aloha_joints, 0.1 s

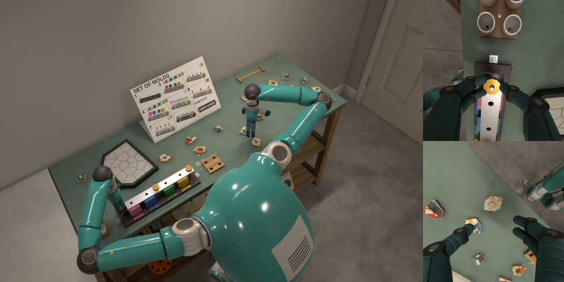R joints -38 91 86 134 -69 99 100, 287 -390 109, 0 -1 -100, -51 86 0, 67, tips 0 -43 145, 12 42 147, -12 42 147. L joints 94 85 -46 113 -80 102 40, 466 290 92, 0 0 -100, 97 -23 0, 19, tips 0 18 145, 12 -18 147, -12 -18 146. Torso joints 355. Base. Camera -374 516 1354, 47 -45 -76, -75 -66 -7
[1.647, 1.488, -0.804, 1.980, -1.391, 1.772, 0.703, 0.15, 0.000, 0.018, 0.145, 0.012, -0.018, 0.147, -0.012, -0.018, 0.146, -0.665, 1.597, 1.502, 2.338, -1.207, 1.725, 1.752, 0.53, 0.000, -0.043, 0.145, 0.012, 0.042, 0.147, -0.012, 0.042, 0.147, 0.355, 0.000, 0.000, 0.000]

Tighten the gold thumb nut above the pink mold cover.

[1.638, 1.485, -0.792, 1.980, -1.394, 1.777, 0.537, 0.04, 0.000, -0.007, 0.133, 0.012, 0.003, 0.139, -0.012, 0.000, 0.139, -0.665, 1.597, 1.502, 2.338, -1.207, 1.725, 1.752, 0.54, 0.000, -0.043, 0.145, 0.012, 0.042, 0.147, -0.012, 0.042, 0.147, 0.355, 0.000, 0.000, 0.000]
